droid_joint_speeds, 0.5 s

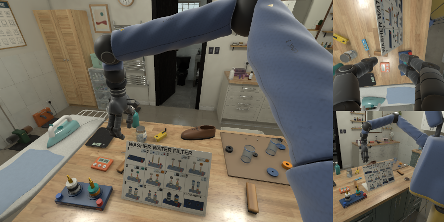R joints 120 18 -111 103 -72 24 29, 729 21 359, 1 1 -100, -82 57 0, 56, tips 0 -40 177, 15 39 178, -15 38 178. Torso joints 808. Base. Camera 145 -26 787, 83 -22 -51, -25 -97 0

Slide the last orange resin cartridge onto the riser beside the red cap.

[0.17, 0.43, -0.22, 0.22, 0.02, 0.00, -0.27, 0.63, 0.000, 0.000, 0.000, 0.000, 0.000, 0.000, 0.000, 0.000, 0.000, 0.000, 0.000, 0.000, 0.000]
